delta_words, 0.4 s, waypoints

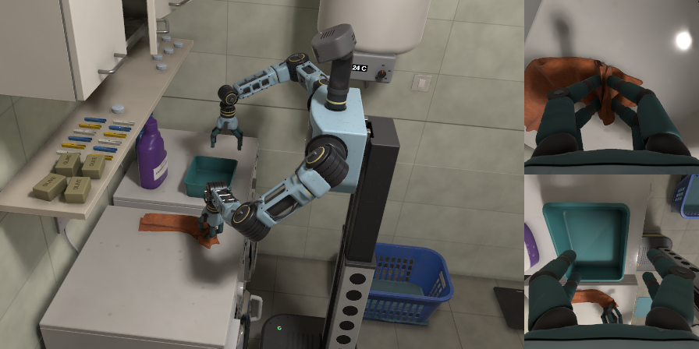R -83 1055 1778, 0 100 0, 100 0 -9, 94, tips 19 -55 131, 19 55 131, -19 55 131, -19 -55 131. L -119 1228 1408, -11 99 11, 67 16 -73, 3, tips 18 0 130, 19 -19 130, -19 -20 130, -19 1 130. Base. Camera 2106, 3 56 83, 100 -6 0

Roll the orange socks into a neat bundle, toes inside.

R right 0 tipaway 0 open 1t500500500i500500500m500500500r500500500 L left 1 up 23 away 1 tipaway 14 tipleft 13 close 3t501475482i500540476m500538478r500467471 B500500500
